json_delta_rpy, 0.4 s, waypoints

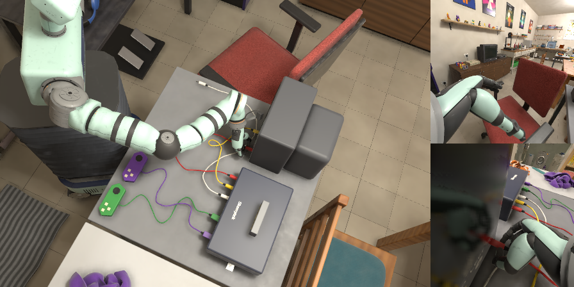R 648 -321 33, 52 -9 -85, -53 -81 -24, 4, tips 13 27 90, 15 50 92, 5 37 53. L 480 281 235, 36 -67 -65, -89 -45 -3, 81, tips 13 10 103, 18 -89 104, 3 -89 105. Base. Camera 398 -811 1305, 10 38 -92, 99 -13 5

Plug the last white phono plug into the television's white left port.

{"right": {"position": {"x": -4.9, "y": 1.5, "z": 12.9}, "rotation": {"roll": 0.1, "pitch": 0.1, "yaw": 0.0}, "grip": 0.07, "thumb": {"thumb_x": 0.0, "thumb_y": -1.7, "thumb_z": 0.0}, "index": {"index_x": -1.1, "index_y": 3.4, "index_z": 0.1}, "middle": {"middle_x": 0.0, "middle_y": -0.5, "middle_z": 4.0}}, "left": {"position": {"x": -0.2, "y": 0.1, "z": 0.1}, "rotation": {"roll": -0.1, "pitch": -0.3, "yaw": -0.1}}, "base": {"forward": -0.2, "left": 0.1, "turn_left": 0.0}}
